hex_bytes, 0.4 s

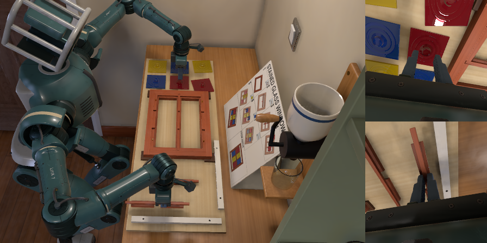R -21 1056 587, 0 100 0, -1 0 -100, 7. L 31 1052 1235, 0 100 0, -1 0 -100, 32. Base. Camera 1118, 3 74 67, 100 -4 0

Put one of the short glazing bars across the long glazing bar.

88355C6D781B7F2802FFF800800800800800800B4A800800800
